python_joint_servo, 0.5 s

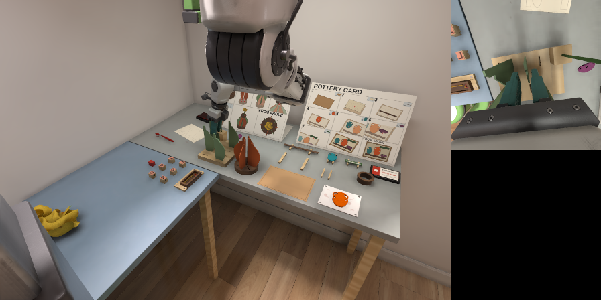R joints -10 63 -90 69 -111 70 -24, 656 466 916, -5 20 -98, 97 24 0, 23. Torso joints 568. Base. Camera 10 -271 1452, 58 60 -55, 71 -71 -4
arm.servo_j([-0.183, 1.094, -1.564, 1.200, -1.938, 1.217, -0.415])
arm.gripper.move(0.023)
torso.move(0.568)
base.move(0.000, 0.000, 0.000)

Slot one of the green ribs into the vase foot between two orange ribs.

arm.servo_j([-0.183, 1.094, -1.564, 1.201, -1.938, 1.217, -0.413])
arm.gripper.move(0.001)
